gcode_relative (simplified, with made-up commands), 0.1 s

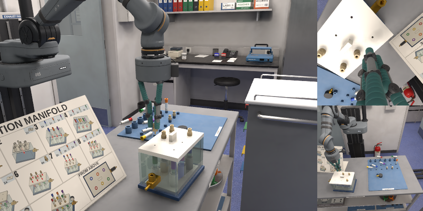R 641 -60 198, 0 0 -100, -16 -99 0, 11. Base. Camera 967 -756 509, -39 87 -31, 92 40 -3

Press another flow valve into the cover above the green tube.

G91 G1 X3.1 Y-7.9 Z-6.8 A0.0 B0.0 C0.0 S0.3
